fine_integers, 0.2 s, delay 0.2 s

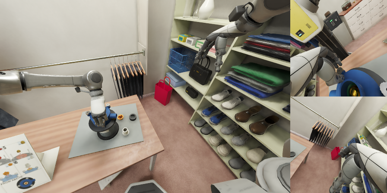R 499 -324 527, 0 0 -100, 100 0 0, 104, tips 9 -10 133, 25 112 135, 7 113 135, -11 113 131. L 476 189 229, 0 1 -100, 98 19 0, 30, tips 15 -28 134, 26 -73 136, 7 -74 136, -11 -43 71. Base. Camera 138 -12 699, 73 -10 -68, -13 -99 0
49906,-32384,52722,-22190,-22192,-4,10370,876,-996,13308,2489,11224,13492,652,11267,13535,-1138,11307,13135,47629,18912,22874,-19996,-24174,-112,2975,1483,-2769,13380,2579,-7348,13577,728,-7381,13572,-1067,-4302,7094,0,0,0

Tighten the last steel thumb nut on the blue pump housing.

49857,-32295,52761,-22203,-22203,-3,10370,876,-994,13308,2491,11222,13493,654,11266,13535,-1140,11305,13135,47545,19017,22866,-14163,-28078,-13,2958,1464,-2769,13383,2580,-7338,13579,729,-7422,13567,-1065,-4303,7124,-1,-5,0
